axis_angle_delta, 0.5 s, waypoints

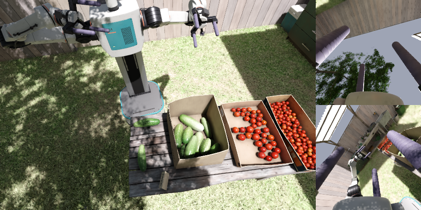R 451 -46 667, 46 89 -7, 89 -46 -5, 116. L 484 414 522, 97 -23 -11, 24 97 6, 116. Camera 1135 69 998, -55 6 -83, 23 97 -9

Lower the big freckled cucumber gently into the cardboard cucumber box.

right position: 0.1 -0.1 -0.1
left position: 7.2 -11.6 -9.9; rotation: 0.52 0.83 -0.20 21.2
